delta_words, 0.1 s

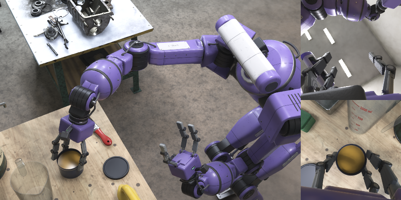R -281 1276 830, -24 91 -34, -82 0 58, 84. L 78 1222 890, -31 -90 31, -66 -4 -75, 112. Camera 1335, 0 76 65, 100 0 0

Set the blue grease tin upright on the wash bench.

R left 1 down 3 away 1 tipaway 0 close 9 L right 0 tipaway 0
